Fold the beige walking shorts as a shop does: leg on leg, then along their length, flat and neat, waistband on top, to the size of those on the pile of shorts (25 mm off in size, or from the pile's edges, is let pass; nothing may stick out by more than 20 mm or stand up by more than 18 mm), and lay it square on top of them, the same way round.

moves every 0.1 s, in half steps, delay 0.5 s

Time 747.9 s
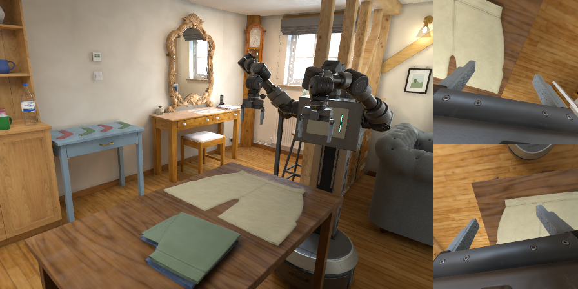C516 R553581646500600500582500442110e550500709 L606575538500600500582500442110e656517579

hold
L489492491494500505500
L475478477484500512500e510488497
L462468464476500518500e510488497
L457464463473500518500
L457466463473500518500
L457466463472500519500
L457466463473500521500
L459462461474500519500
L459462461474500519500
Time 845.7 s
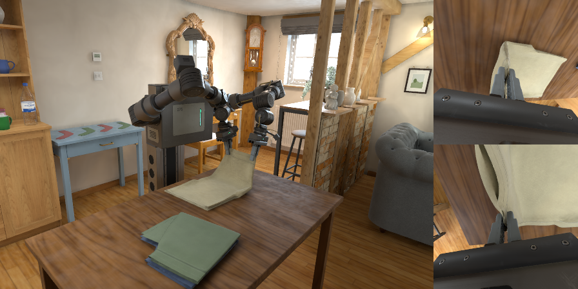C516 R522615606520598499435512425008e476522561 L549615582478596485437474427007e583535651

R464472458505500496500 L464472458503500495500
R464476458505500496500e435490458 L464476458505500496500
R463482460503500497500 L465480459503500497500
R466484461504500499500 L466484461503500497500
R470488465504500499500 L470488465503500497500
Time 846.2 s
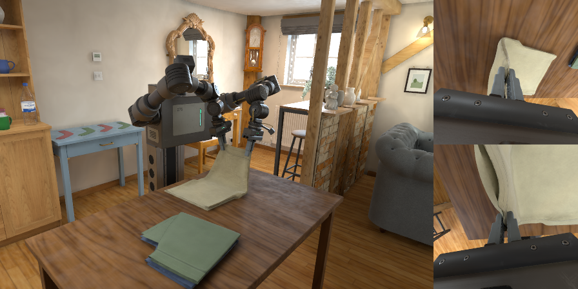C516 R514606595524597503435518426008e463517549 L541606572481598489436479426007e573529640

R474490470503500497500 L473490468503500497500
R478494474 L478492474
R483494480502500499500 L484494482500500497500
R492498491 L492498491
hold
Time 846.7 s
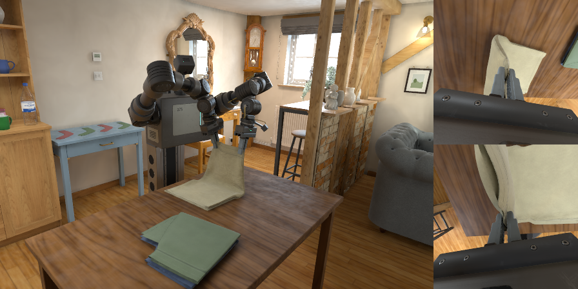C516 R505600585526596506436522427008e447516539 L532600561484598492435484426007e559525628

R500500500
hold
hold
hold
R503500503 L503500503 B500500498
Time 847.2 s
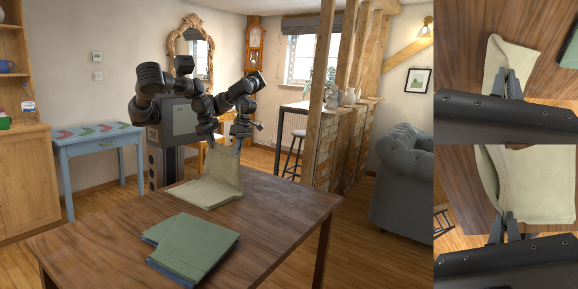C516 R500599580527596508436524427007e438517533 L527599556486599494435486425007e550524622

R505500506500498500500 L505500506500498500500 B501500494
R504498507 L505498509 B502500489
R501498507502498499500 L505498509 B503500486
R501500507502498499500 L505498509500498500500 B503500487
R504500507500498500500 L505500509 B502500490
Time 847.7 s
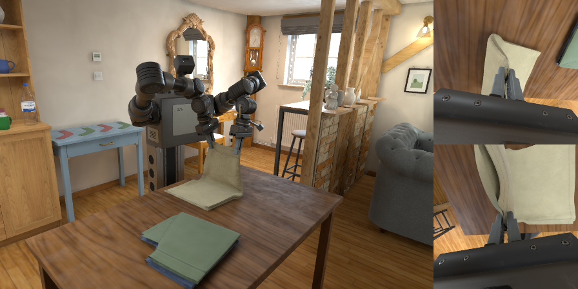C516 R500599580527596508436524427007e438517533 L527599556486599494435486425007e550524622

R508500509500496500500 L509500511500496500500
R512498511500496500500 L515498514500496500500 B500500498
R512498511500496500500 L515498514500496500500 B500500499
R509498508 L511500509 B500500497
R504500505500498500500 L508500506500498500500 B501500495
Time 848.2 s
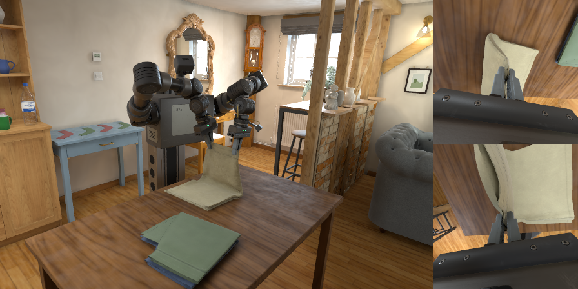C516 R498599578528596507435525428007e435517533 L525599554486599494433486427007e552524619

R501500504 L505500506 B502500493
R502500506500498500500 L504500507500498500500 B502500491
R505500509 L506500510 B502500490
R506498510502496499500 L509498513500496500500 B502500489
R508498512 L512498516e512492514 B502500488
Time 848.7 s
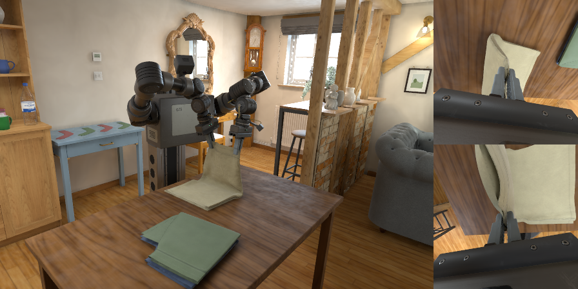C516 R500599580527596508436524427007e436517534 L527599556486599494434486426007e555524620

R510500512500496500500 L514498517500496500500 B502500487
R510500515500494500500 L513500518500496500500 B502500486
R510500515500494500500e515492511 L517500520500494500500 B503500485
R513500515500494500500 L518500521502494499500 B503500484
R513498515500494500500 L518500521500494500500 B503500484
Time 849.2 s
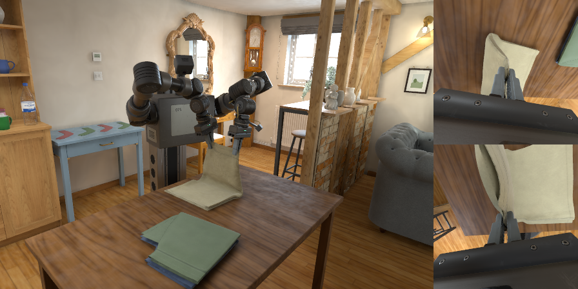C516 R499599579528596508435525428007e434517534 L526599554486599494434486426007e557524618

R514498517500494500500 L517500523500494500500 B503500483
R516498518499494498500 L521498524500494500500 B503500483
R516500518500494500500 L521498524500494500500 B503500482
R514500520502492499500 L522500526500494500500 B504500482
R516500518502492499500 L522500526500492500500 B504500482
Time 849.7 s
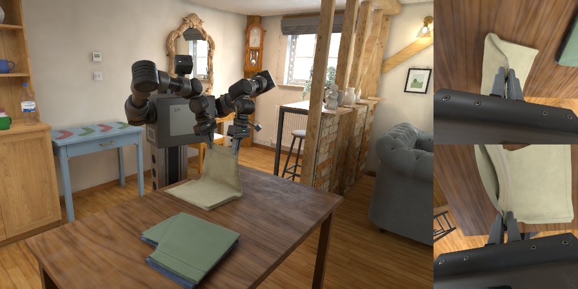C516 R498599578527596507434524429007e432516536 L525599554486599494433486427007e560523615

R517500517500494500500 L524500525500492500500 B503500483
R517500520500494500500 L525498526500492500500 B503500483
R517498523500492500500 L523498527500494500500 B503500483
R517498520500492500500 L521500524502494499500 B503500484
R516500515500494500500 L520500523503494500500 B503500484
